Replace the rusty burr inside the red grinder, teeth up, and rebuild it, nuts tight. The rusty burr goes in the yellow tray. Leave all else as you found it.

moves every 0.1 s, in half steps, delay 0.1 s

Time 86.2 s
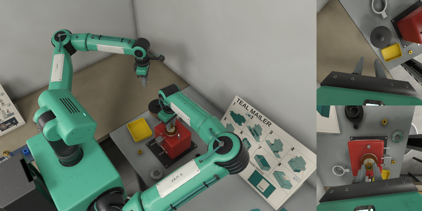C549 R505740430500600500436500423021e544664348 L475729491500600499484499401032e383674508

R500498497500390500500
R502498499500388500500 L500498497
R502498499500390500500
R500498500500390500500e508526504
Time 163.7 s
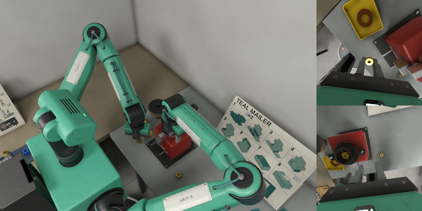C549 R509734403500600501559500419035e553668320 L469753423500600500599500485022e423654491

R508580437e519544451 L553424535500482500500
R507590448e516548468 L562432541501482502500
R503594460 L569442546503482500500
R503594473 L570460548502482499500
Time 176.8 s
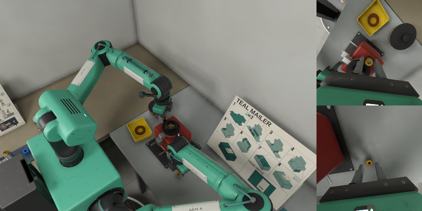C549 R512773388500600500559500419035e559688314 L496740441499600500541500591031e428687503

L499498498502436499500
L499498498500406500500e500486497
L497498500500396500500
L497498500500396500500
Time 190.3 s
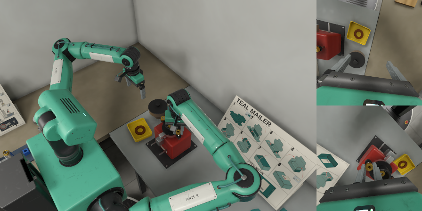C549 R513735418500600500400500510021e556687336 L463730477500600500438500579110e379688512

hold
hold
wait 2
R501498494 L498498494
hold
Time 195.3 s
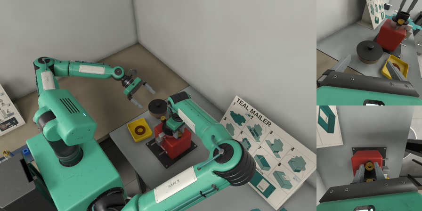C549 R514738418500600501429501429031e542652334 L477757485571551451444500417110e347709505

R499498496
R499500496500476500500
R498500497500432500500
R500500497500402500500
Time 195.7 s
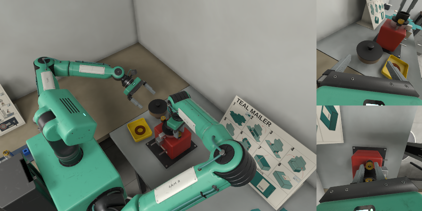C549 R514738418500600500448500415031e544655334 L477757485571551451444500417110e347709505

R500500497500392500500e520534500
R500500497500390500500
R498500497500388500500
R499500498500388500500
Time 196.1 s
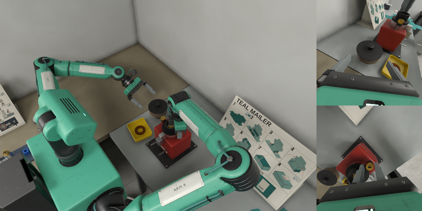C549 R514738418500600500527500404031e548662334 L477757485571551451444500417110e347709505

R500498497500390500500
R500498497500390500500e513528501
R498500497500392500500
R498500497500390500500
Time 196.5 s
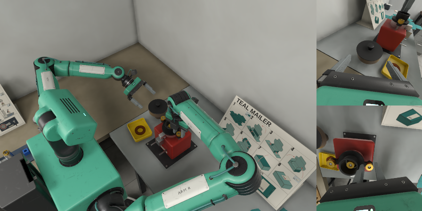C549 R514738418501600500589499454031e551669334 L477757485571551451444500417110e347709505

R499500498501390502500
R500500497501390502500e508526504
R499500496500390500500
R498498497500390500500
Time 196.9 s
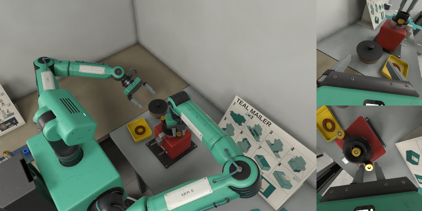C549 R514738418500600500597500525031e553673334 L477757485571551451444500417110e347709505

R500500497500390500500
R500500497500392500500e505522504
R500500497500388500500
R499498498500388500500
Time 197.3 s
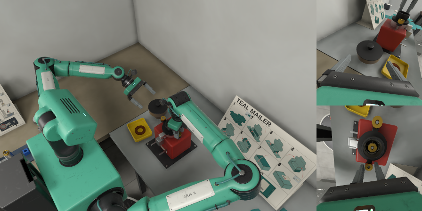C549 R514738418501600500547500588031e554679334 L477757485571551451444500417110e347709505

R498498497498390501500
R499500496498392501500e504518505
R500500497500390500500
R500500497500388500500
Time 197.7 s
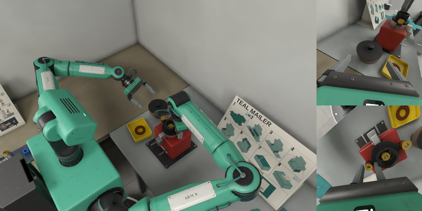C549 R514738418500600500467500595031e556684335 L477757485571551451444500417110e347709505

R498500497500390500500
R499500498500390500500e502514503
R499498498500390500500
R499498498500390500500
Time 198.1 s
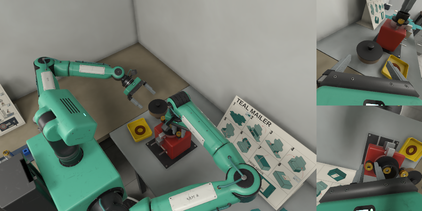C549 R514738418501600500405501530031e556688336 L477757485571551451444500417110e347709505

R499500496500388500500
R499500496500414500500
R500500497500458500500
hold
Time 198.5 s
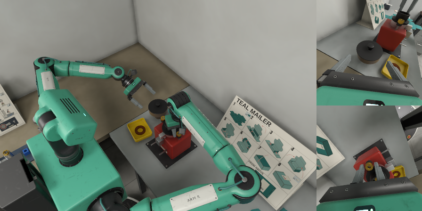C549 R514739418500600500404500471031e557692336 L477757485571551451444500417110e347709505

hold
R499498496500502500469
hold
R500498497500500500500
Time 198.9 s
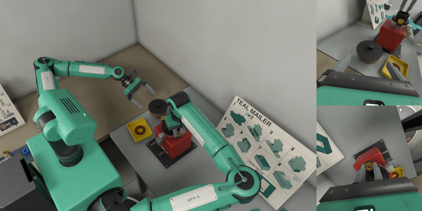C549 R514739418500600500404500471023e557692336 L477757485571551451444500417110e347709505

hold
R500498497500524500500e498490501
R500498497500568500500
R500498497500600500500
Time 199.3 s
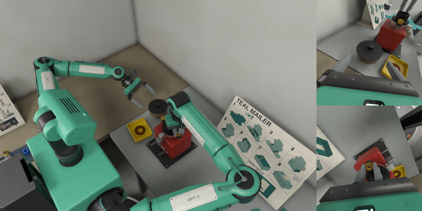C549 R514739418500600500400500494023e557690336 L477757485571551451444500417110e347709505

R500498497500610500500
R498498497500610500500e498482497
R498498497502610499500
R498498497502610499500
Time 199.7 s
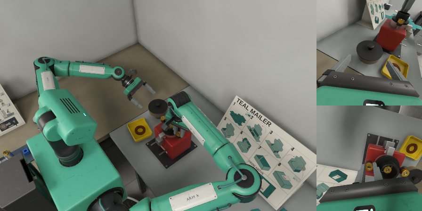C549 R514739418500600500421500561023e556688335 L477757485571551451444500417110e347709505

R498498497500610500500e496482501
R496498498500612500500
R496498498500612500500
R497498500500610500500e496480501
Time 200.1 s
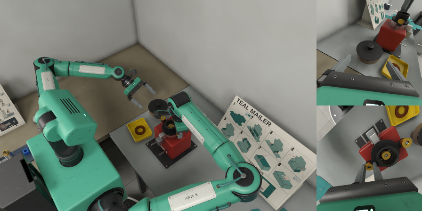C549 R514739418500600500492500600023e556684335 L477757485571551451444500417110e347709505

R497498500500610500500
R497498500500610500500 L499498498
R496498501500610500500e492478503
R497498502502610499500
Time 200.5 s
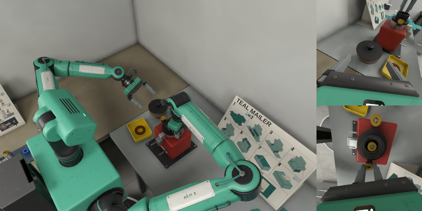C549 R514739417500600500568500573023e555679334 L477757485571551451444500417110e347709505

R497498502502610499500
R498498501502610499500e491476502
R500498503502610499500
R500498503502612499500
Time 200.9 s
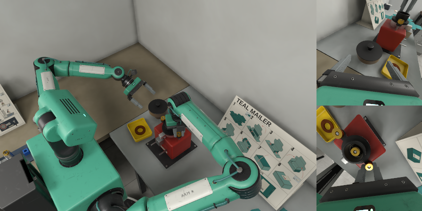C549 R514739417500600499600500501023e553674334 L477757485571551451444500417110e347709505

R500498503502612499500e490472503
R500498503502612499500
R501498502500610497500
R501498502500610497500e484468505
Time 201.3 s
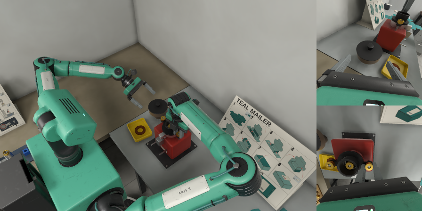C549 R513739417499600500568500426023e551668334 L477757485571551451444500417110e347709505

R501498502500612497500
R503498500500610497500
R503498500500610497500
R503498500500610497500e479462505
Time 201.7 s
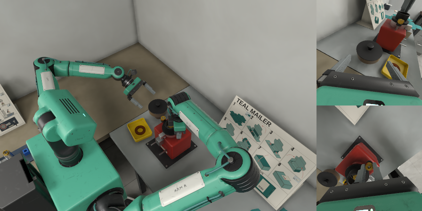C549 R513739418500600500492500400023e548662334 L477757485571551451444500417110e347709505

R502498499500610497500
R502498499500586497510
R502498499500542500509
R502498499500510500500
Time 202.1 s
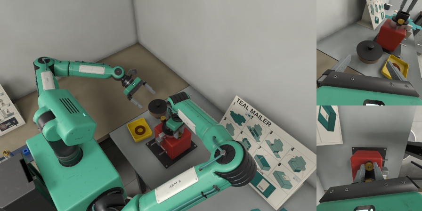C549 R514739418500600500429500429033e543654335 L477757485571551451444500417110e347709505

hold
R499498496502474499500
R499498496500430500500
R499500496500400500500
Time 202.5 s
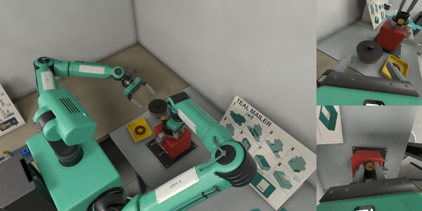C549 R514739418501600500440500420031e544655335 L477757485571551451444500417110e347709505

R500500497500392500500e518534501
R499498498500390500500
R499498498500390500500
R498500497501390502500
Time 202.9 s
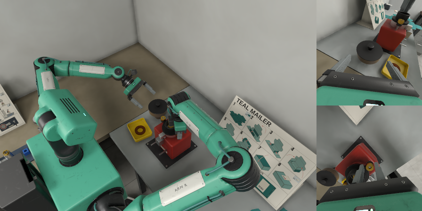C549 R514739418501600500527500404032e549664334 L477757485571551451444500417110e347709505

R499500496501390502500e513530501
R499498496500390500500
R499498498500390500500
R499500498500388500500
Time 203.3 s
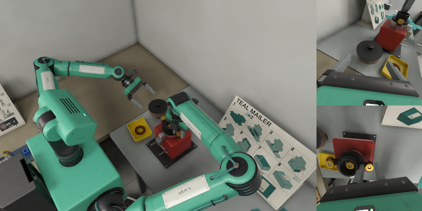C549 R514739418500600500589500455032e552670334 L477757485571551451444500417110e347709505

R500500497500390500500
R500498497500390500500e508524501
R499498496500390500500
R498498497500388500500
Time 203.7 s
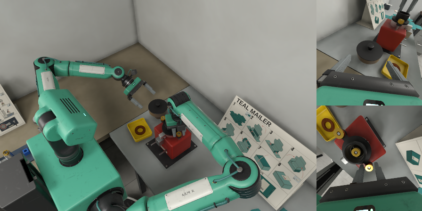C549 R514739418501600500594499535032e554676334 L477757485571551451444500417110e347709505

R499498498500390500500e507524502
R500498497500414500500
R500498497500458500500
hold
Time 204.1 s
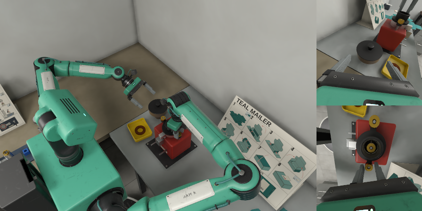C549 R514739418501600500557499582031e555680334 L477757485571551451444500417110e347709505

hold
R498500497500502500469
hold
hold
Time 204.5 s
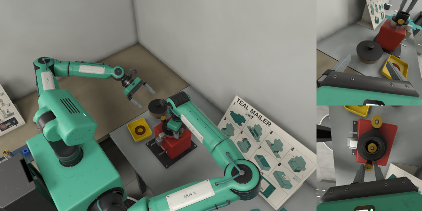C549 R514739418501600500557500582023e555680335 L477757485571551451444500417110e347709505

R502498499
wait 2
R502498499500546500500
R502498499500592500500e496480498
R502498499500610500500
